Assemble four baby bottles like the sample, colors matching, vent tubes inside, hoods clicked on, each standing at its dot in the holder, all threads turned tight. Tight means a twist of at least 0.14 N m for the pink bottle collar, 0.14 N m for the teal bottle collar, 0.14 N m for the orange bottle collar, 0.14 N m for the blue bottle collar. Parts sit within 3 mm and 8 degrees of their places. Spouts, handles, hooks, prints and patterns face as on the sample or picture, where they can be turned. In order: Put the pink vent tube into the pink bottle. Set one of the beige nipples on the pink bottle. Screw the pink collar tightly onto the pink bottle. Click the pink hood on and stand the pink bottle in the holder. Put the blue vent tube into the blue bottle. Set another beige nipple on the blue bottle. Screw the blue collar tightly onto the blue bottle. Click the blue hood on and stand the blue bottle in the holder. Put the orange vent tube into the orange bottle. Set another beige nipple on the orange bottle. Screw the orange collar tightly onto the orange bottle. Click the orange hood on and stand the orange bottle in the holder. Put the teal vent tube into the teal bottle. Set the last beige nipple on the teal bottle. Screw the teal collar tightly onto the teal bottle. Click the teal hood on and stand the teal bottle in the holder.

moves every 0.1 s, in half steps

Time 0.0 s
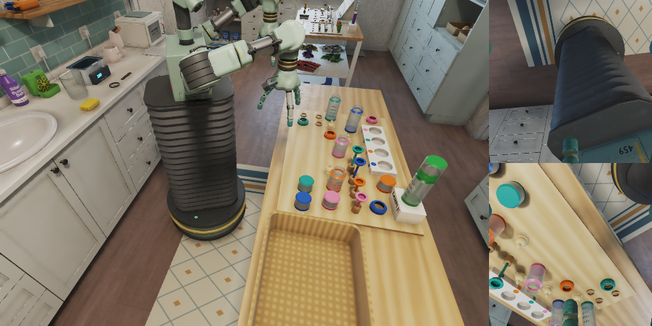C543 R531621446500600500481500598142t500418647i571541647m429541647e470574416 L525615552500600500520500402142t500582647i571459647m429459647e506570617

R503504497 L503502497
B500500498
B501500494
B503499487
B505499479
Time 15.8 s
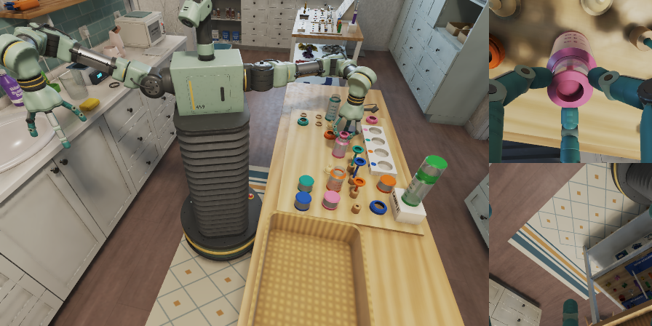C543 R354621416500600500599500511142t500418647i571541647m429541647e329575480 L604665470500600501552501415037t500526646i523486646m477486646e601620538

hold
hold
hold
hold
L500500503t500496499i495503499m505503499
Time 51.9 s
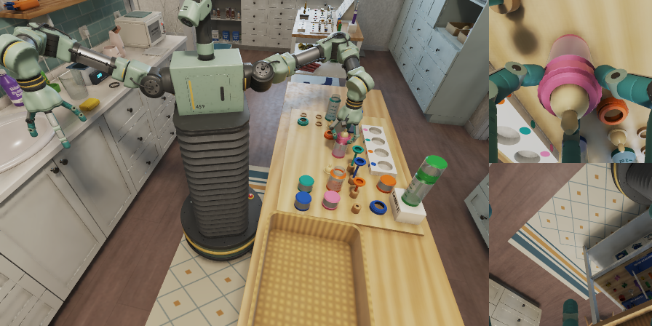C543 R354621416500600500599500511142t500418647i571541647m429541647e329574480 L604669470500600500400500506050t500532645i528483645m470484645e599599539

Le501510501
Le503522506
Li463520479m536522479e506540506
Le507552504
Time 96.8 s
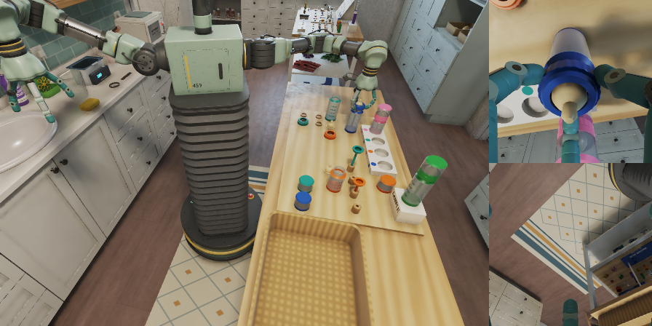C543 R354599416500600500599500511142t500418647i571541647m429541647e329552480 L632658517500600500502500600051t500532646i529483646m470483646e583605567

L501508501500658500500e500452506
L503508500500658500500e503460500
L503506500500658500500e504458499
L503508500501658501500
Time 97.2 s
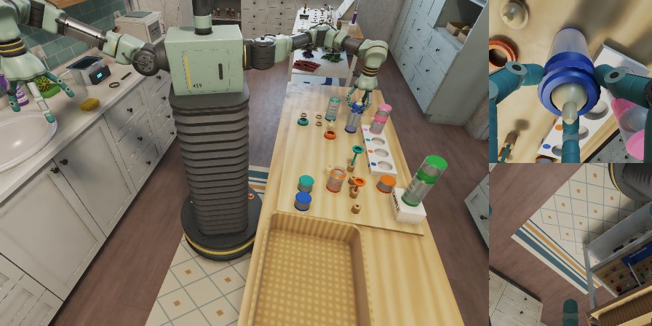C543 R354598416500600500599500511142t500418647i571541647m429541647e329551480 L632658517500600500578500562051t500532646i529482646m470483646e583598567

L501508499500660500500m529513487e503460497
L501508499500660500500e504460493
L501508499500660500500e503464494
L500508500500658500500e503466494
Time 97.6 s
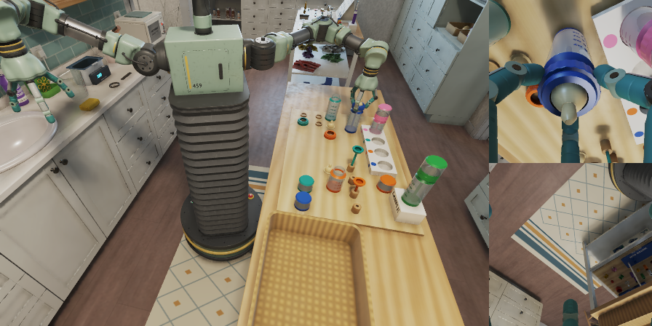C543 R354599416500600500599500511142t500418647i571541647m429541647e329552480 L632658516500600500598500478051t500532646i529483646m470483646e584591566

L499506499500658500500e503464492
L499508499500658500500
L499508499500660500500e503470492
L497506500501660499500e503472492
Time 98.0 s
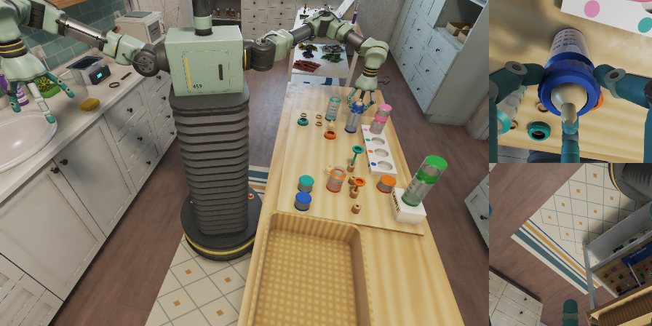C543 R354599416500600500599500511142t500418647i571541647m429541647e329552480 L632658516500600500545500411051t500532646i529483646m470483646e584585565

L500508500500660500500
L499508501500660500500e501474493
L499508501500660500500e501478493
L499508501500658500500e500480494
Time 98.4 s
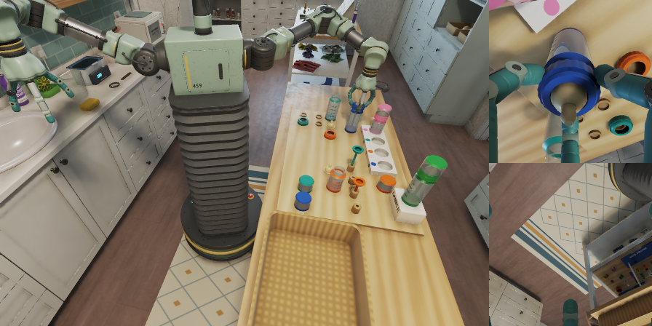C543 R354599416500600500599500511142t500418647i571541647m429541647e329552480 L631658516500600500459500409051t500532646i529483646m470483646e584581564

L499508501500658500500e500480494
L499508501500658500500e500480494
L499508501500652500500e500482494
L500508503500610500500
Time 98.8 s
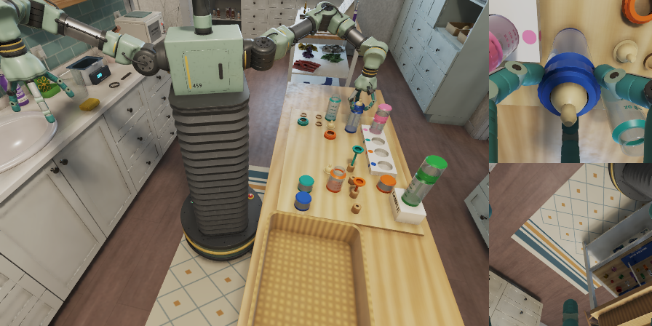C543 R354599416500600500599500511142t500418647i571541647m429541647e329552480 L631658516500600500404500472051t500532646i529483646m470483646e584577563

L500506503500562500500
hold
L500506500
hold
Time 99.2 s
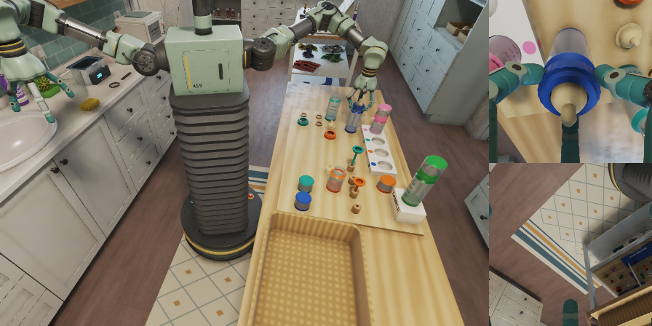C543 R354599416500600500599500511142t500418647i571541647m429541647e329552480 L631658516500600500401500489051t500532646i529483646m470483646e584576563

hold
Lt500490497i486508495m515507495
L500504500t500501500i499500500m501500500
L500502500t500502500i501499500m499499500
Lt500503500i502499500m498499500
L500500500t500503500i503498500m497498500
L500500500500494500500t500509500i507496500m494496500
L500500500500472500500t500509500i508496500m492496500
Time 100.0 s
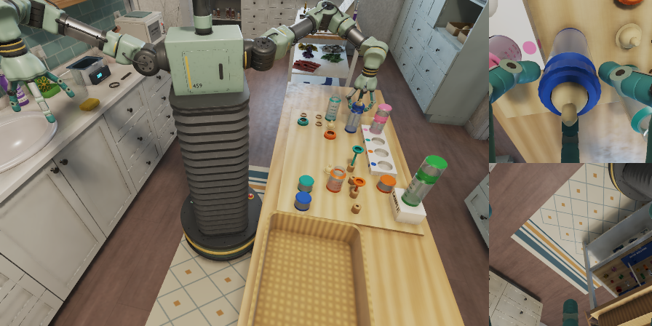C543 R354599416500600500599500511142t500418647i571541647m429541647e329552480 L631658516500600500401500487064t500539646i535479646m465479646e584576563

L500500500500444500500i506497500m495497500
L500502500500406500500t500504500m497499500e501510501
L500502500500378500500
L500502500500358500500e498526510
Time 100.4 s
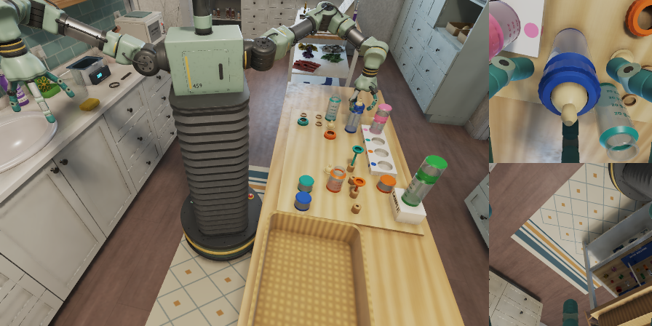C543 R354599416500600500599500511142t500418647i571541647m429541647e329552480 L631658516500600500420500440073t500545646i539477646m461478646e584577563

L501502501500352500500
L503502500500348500500
L503502500500348500500e500522506
L501502501500348500500
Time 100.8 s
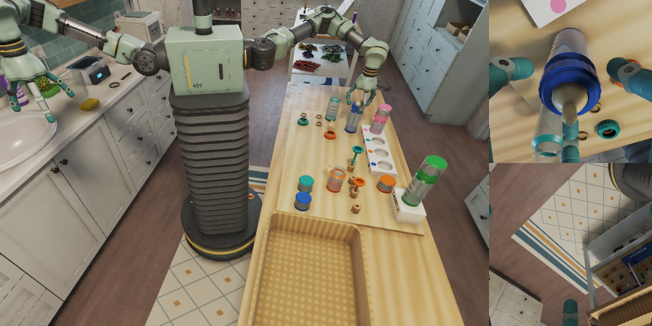C543 R354599416500600500599500511142t500418647i571541647m429541647e329552480 L632658516500600500493500400074t500545646i539477646m461478646e584581564

L501502501500350500500e497528508
L500502503500348500500
L501502501500348500500e499530507
L501500501500348500500
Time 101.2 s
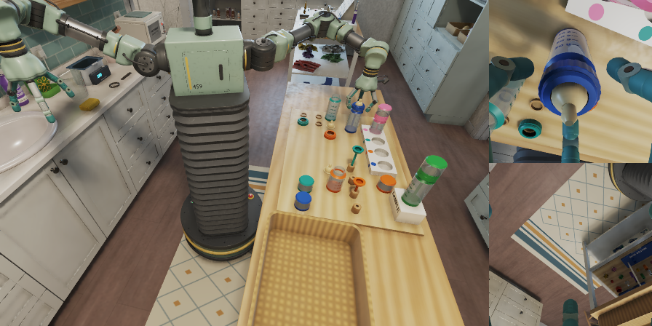C543 R354599416500600500599500511142t500418647i571541647m429541647e329552480 L632658516500600500563500422074t500545646i539477646m461478646e584585565

L501502501500348500500e499532507
L500502503500348500500
L500502503500348500500e496542510
L499502504501348499500
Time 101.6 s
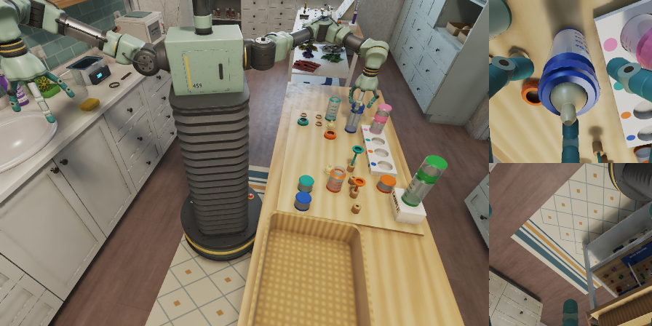C543 R354599416500600500599500511142t500418647i571541647m429541647e329552480 L632658517500600500600500508074t500545646i539477646m461478646e584591566

L499502501500350500500
L497504503500350500500e499542501
L499502501500348500500
L499502501500348500500
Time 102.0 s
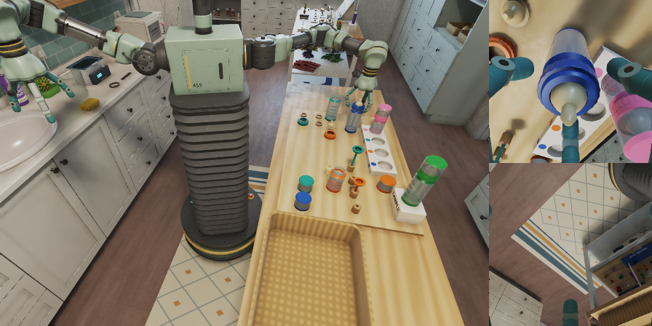C543 R354599416500600500599500511142t500418647i571541647m429541647e328552480 L632658517500600500560500580074t500545646i539477646m461478646e583597567

L499500501500348500500e499542499
L497502500500348500500
L497502500500348500500e499546496
L497502500500348500500
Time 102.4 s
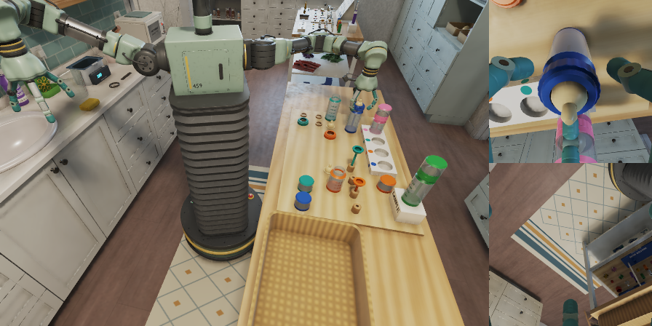C543 R354599416500600500599500511142t500418647i571541647m429541647e329552480 L632658517500600500478500598074t500545646i539477646m461478646e583604567

L497502500500356500500e499544493
L499502501500396500500
hold
L499502501500480500500
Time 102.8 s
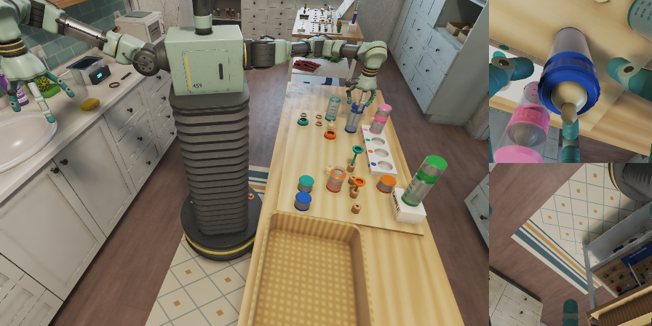C543 R354599416500600500599500511142t500418647i571541647m429541647e329552480 L631658517500600500430500571074t500545646i539477646m461478646e583610566

hold
hold
L500502500
Lt500492500i493504500m507504500
Lt500488500i490506500m510506500
